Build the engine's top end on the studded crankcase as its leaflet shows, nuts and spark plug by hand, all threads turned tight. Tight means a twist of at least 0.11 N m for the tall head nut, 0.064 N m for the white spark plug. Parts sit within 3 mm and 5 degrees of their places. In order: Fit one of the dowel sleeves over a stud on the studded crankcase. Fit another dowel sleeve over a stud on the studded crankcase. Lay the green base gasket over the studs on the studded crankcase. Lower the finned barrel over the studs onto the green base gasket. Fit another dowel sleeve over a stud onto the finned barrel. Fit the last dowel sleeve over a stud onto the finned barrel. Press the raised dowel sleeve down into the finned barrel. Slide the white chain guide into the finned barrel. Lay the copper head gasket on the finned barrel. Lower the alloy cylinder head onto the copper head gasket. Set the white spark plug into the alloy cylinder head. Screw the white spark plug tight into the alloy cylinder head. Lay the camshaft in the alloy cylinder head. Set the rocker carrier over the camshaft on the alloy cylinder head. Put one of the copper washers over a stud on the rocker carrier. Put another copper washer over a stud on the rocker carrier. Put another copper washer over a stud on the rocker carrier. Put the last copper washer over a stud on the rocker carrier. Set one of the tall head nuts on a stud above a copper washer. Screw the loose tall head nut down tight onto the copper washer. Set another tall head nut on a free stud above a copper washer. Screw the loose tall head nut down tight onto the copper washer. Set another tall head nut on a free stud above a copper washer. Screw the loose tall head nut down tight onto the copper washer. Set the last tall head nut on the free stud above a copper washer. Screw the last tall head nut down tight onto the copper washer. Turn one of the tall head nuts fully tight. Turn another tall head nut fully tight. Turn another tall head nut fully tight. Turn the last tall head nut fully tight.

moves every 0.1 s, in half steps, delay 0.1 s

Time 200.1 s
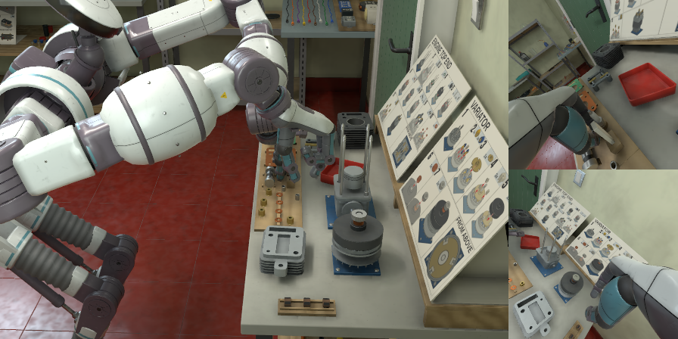C529 R525649519499600500596501529009t521538653i523579654m509554593e398623471 L518716634500600499478499402000t521454653i525428655m509446587e492614708

L500492500
L500474500500502500500m500500496
L502454500500506500500
L502436500500510500500m500500497
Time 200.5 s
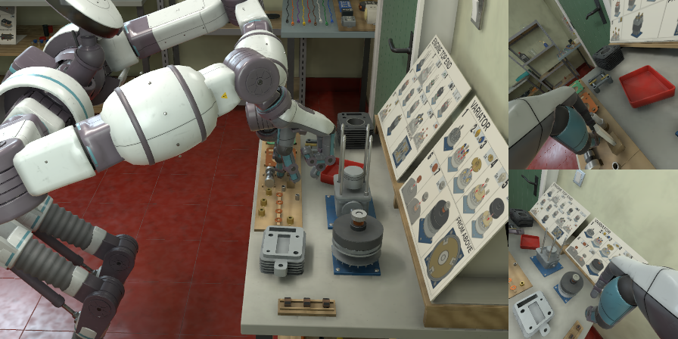C529 R525649519499600500596501529009t521538653i523579654m509554593e398624471 L518712634500600499477499403000t521454653i525428655m509446582e491613708

L502422498500516500500m500499498e479452517
L504408497500522500500e473442518
L507398493500528500500m500498498e469442520
L508396490500530500500e470448522
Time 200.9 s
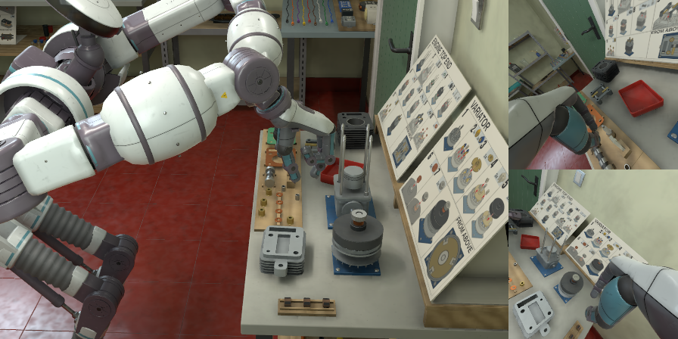C529 R525649519499600500596501529009t521538653i523579654m509554593e398623471 L519694633500600499464499407000t521454653i525428655m509445580e487603712

L512398487500530500500e469450520
L517398484500532500500
L522400479500532500500
L530402476500530500500e476464505
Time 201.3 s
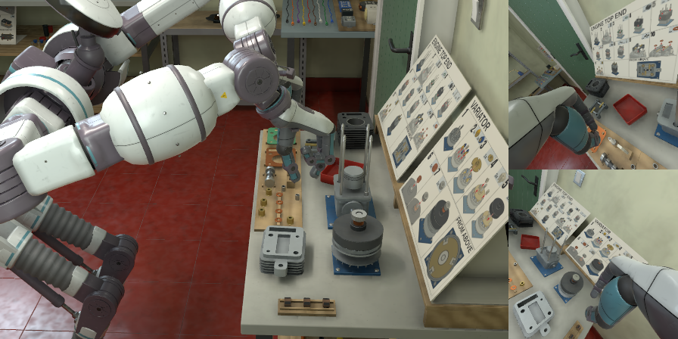C529 R525649519499600500596501529009t521538653i523579654m509554593e398623471 L522672630500600499443499418000t521454653i525428655m509444578e480592716

L536410468500530500500e481468496
L543414459500530498500e487476486
L553428450500530498500e497486476
L564444442500532500500e505496464
